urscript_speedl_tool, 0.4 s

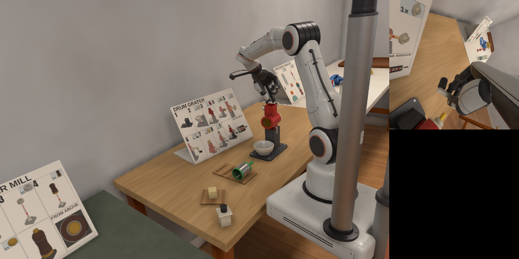R 347 460 1386, 33 88 -35, 42 20 88, 3, tips 20 51 176, 36 74 178, 8 77 178, -14 61 79, -31 60 72. Base. Camera 1480, -4 37 93, 99 11 0

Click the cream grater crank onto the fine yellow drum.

speedl(in_tool([-0.038, 0.043, 0.096, -0.18, 0.19, 0.62]), a=5)
rq_move(255)
set_thumb([0.000, 0.000, 0.000])
set_index([0.000, 0.000, 0.000])
set_middle([0.000, 0.000, 0.000])
set_ring([0.000, 0.000, 0.000])
set_little([0.000, 0.000, 0.000])
set_base([0.000, 0.000, 0.000])
